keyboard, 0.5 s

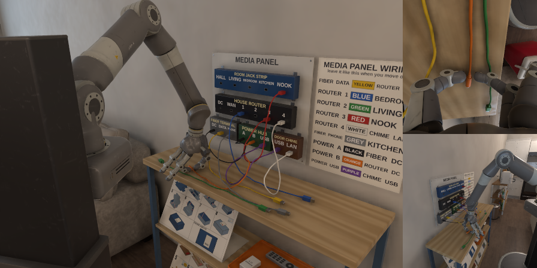R -55 578 1206, -11 98 13, -86 -3 -51, 15, tips 0 -20 157, 30 125 157, 0 18 160, -30 125 157. Base. Camera 582, -1 33 95, 100 3 0

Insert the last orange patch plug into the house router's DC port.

> x15 thumb 0 5 0 middle 0 -7 0
